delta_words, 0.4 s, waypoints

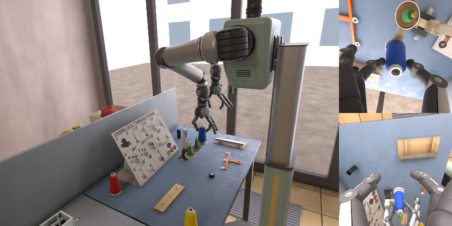R 283 454 1401, 0 100 0, 85 0 -53, 56, tips 0 -38 145, 23 102 129, 0 36 146, -23 103 129. L 172 535 1217, 0 100 2, -96 -1 28, 38, tips 0 29 145, 23 -78 145, 0 -26 146, -23 -82 144. Base. Camera 701, -2 33 94, 100 5 0

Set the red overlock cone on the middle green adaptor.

R right 0 open 1t500500500i500500500m500501500r500500500 L left 9 up 34 near 11 tipaway 0 open 21t500511500i500480488m500489500r500483488 B500500500
